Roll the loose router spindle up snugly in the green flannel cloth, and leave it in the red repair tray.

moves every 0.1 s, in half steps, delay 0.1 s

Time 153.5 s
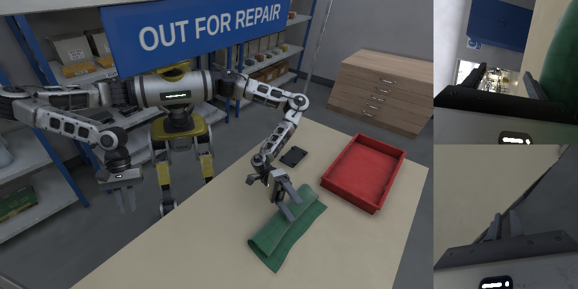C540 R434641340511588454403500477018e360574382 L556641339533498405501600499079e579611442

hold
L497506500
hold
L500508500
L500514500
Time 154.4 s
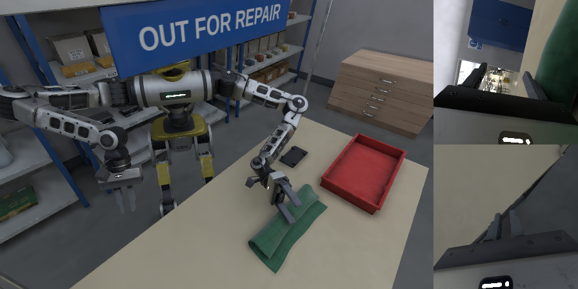C540 R434641340511588454403500477018e360574382 L559642335533497406502600497078e578612441

L547518450
L548518449
L550516451
L551518449
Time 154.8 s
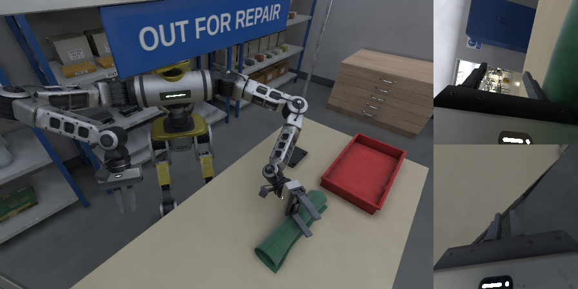C540 R434641340511588454403500477018e360574382 L569641325533498405501600498079e577612437

L553520448
L550518451
L550516453
L551514452
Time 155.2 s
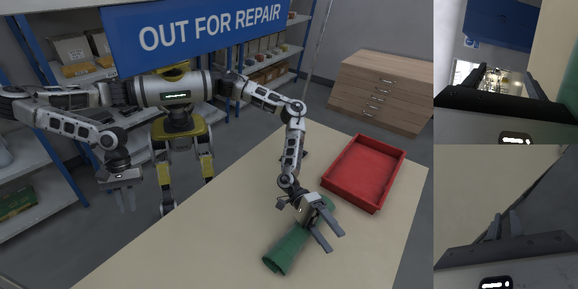C540 R434641340511588454403500477018e360575382 L580641313533499405500600499080e573613430

L550514453
L542512460
L534512469
L521512481
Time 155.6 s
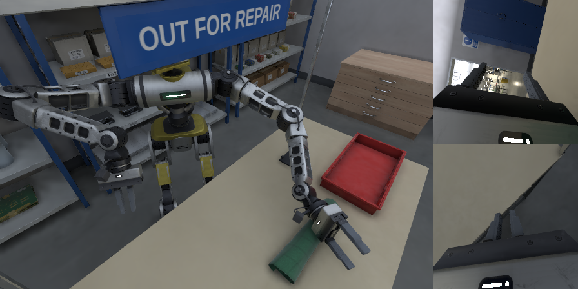C540 R434641340511588454403500477018e360574382 L589641304533500406500600500080e568615423

hold
hold
hold
L498486504501500499500
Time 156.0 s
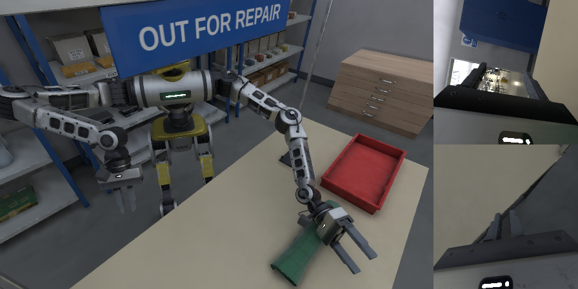C540 R434641340511588454403500477018e360574382 L590642303533500406499600500080e567615422

L495470510507498502500
L493472517514494506500
L486494520523492514500
L483508523531492520500
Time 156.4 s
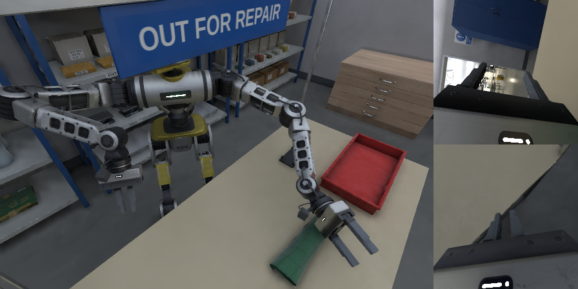C540 R434641340511588454403500477018e360574382 L588638306536513408493599512080e572607425

L484516527538490522500
Re500500500 L483520532540488524500e499428493
L480522531541488525500
L480520534542488524500
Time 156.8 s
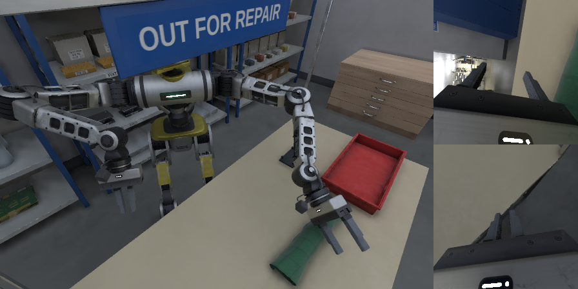C540 R434641340511588454403500477018e360574382 L584642313538545419475589538080e572593425

L478520536542488524500
L478520536542486527500
L477518534542486527500
L475518535542488527500
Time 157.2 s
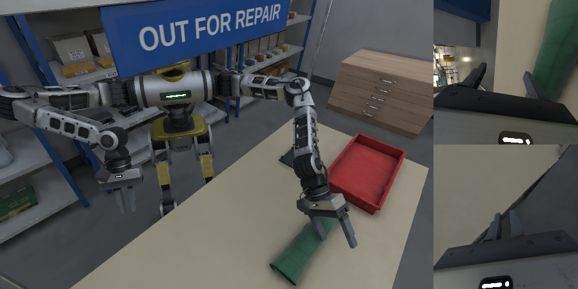C540 R434641340511588454403500477018e360574382 L580646321534574442455567559080e569585421

L474516537542488527500
L474516537541488525500
L474514537540488524500
L478512533534490520500
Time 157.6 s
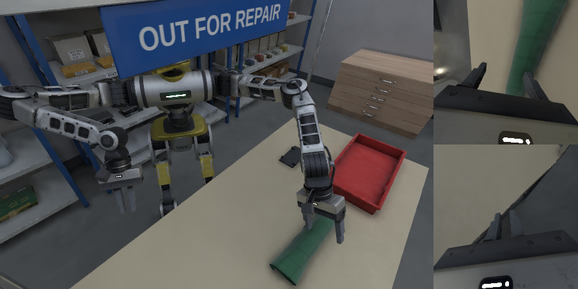C540 R434641340511588454403500477018e360574382 L574649329522593470439537571080e564585416

L483508526527492516500
L488504516518494511500
hold
hold
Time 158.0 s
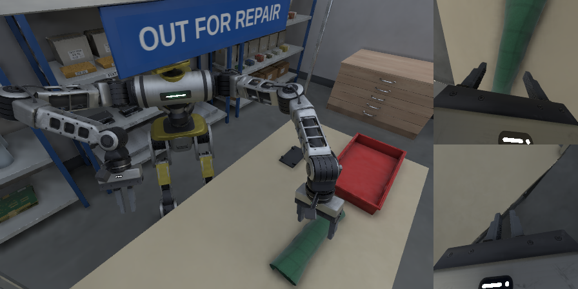C540 R434641340511588454403500477018e360574382 L571650332514598484434521572080e561587412

hold
L500522497503500500500
L498544494504500502500
L501554492e484528479
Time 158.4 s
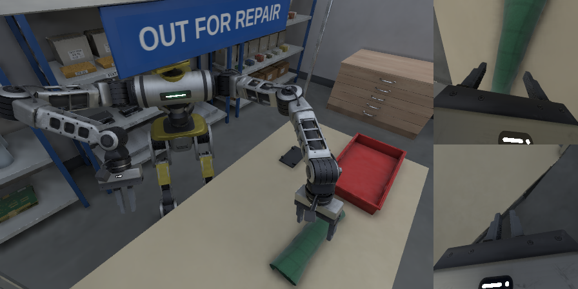C540 R434641340511588454403500477018e360574382 L571655332514598486434520572080e560590411

L506550492e485522484
L507544493500498500500
L504538496
L503522497
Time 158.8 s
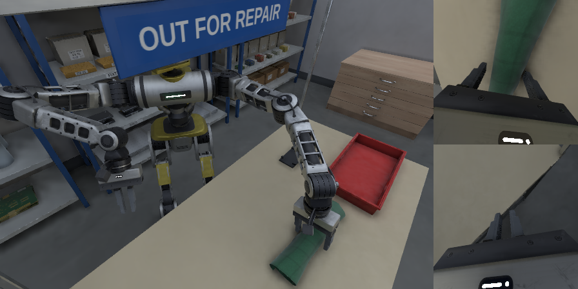C540 R434641340511588454403500477018e360575382 L572664330514598487433519572080e557595408

hold
hold
hold
L500500500500500500460
L500500500500500500460
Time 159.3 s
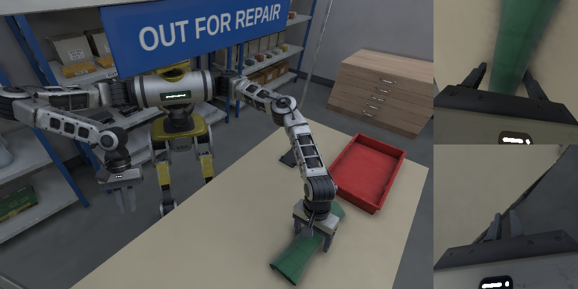C540 R434641340511588454403500477018e360575382 L573665330514598487433519572080e556596407

L500500500500500500460
L500502500500500500490
L500492500500502500490
L500474500500502500490
